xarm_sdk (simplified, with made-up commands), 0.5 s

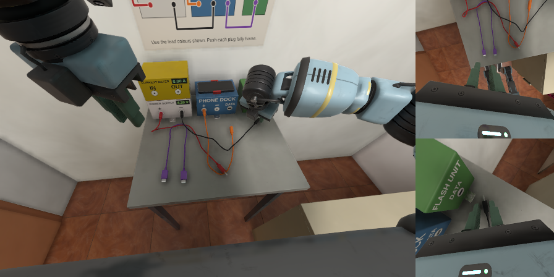R 607 -236 30, 33 -34 -88, -72 -69 0, 21. L 408 110 251, 16 -6 -99, -41 -91 -1, 21. Base. Head -5 52. Camera 213 -7 425, 61 -5 -79, -9 -100 0
right.set_servo_cartesian([606.6, -235.7, 30.4, -179.9, -28.2, -46.3])
right.set_gripper_position(163)
left.set_servo_cartesian([408.2, 110.0, 250.8, -179.3, -9.8, -24.3])
left.set_gripper_position(166)
base.move(0.0, 0.0, 0.0)
head.move(-5.1, 51.9)

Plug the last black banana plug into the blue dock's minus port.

right.set_servo_cartesian([606.1, -235.7, 14.6, -179.8, -28.3, -46.3])
left.set_servo_cartesian([408.4, 110.3, 250.8, -179.3, -9.7, -24.3])
